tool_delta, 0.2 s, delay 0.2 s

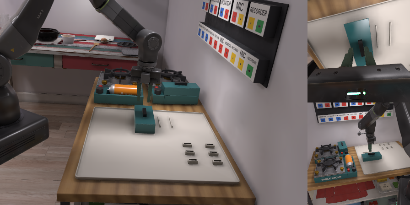R 2 428 1052, -1 100 0, 100 1 -5, 28. Base. Camera 532, 4 39 92, 100 -10 0

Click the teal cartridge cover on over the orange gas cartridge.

R484508512499499485500
